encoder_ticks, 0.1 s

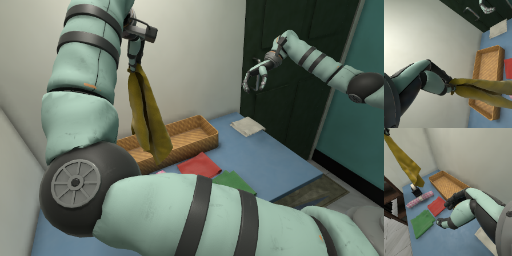R joints 88 26 -18 42 127 -114 54, 620 -39 1066, -60 52 -60, 76 60 -25, 33, tips 13 17 104, 18 61 105, 4 63 105. L joints 101 81 -47 79 120 -95 14, 596 358 1233, 28 18 -94, -81 57 -14, 0, tips 12 -32 105, 17 -40 105, 3 -39 106. Torso joints 195. Base. Camera 88 427 1370, 77 -31 -56, -42 -91 -8
3054,2340,1839,2529,3493,750,2660,33,13,17,104,18,61,105,4,63,105,3194,2970,1515,2944,3411,969,2206,0,12,-32,105,17,-40,105,3,-39,106,195,0,0,2048

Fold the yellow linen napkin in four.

3054,2340,1839,2529,3493,750,2660,27,13,22,104,18,58,105,4,60,105,3189,2962,1524,2961,3433,972,2190,0,15,-57,93,16,-25,97,4,-30,100,195,0,0,2048
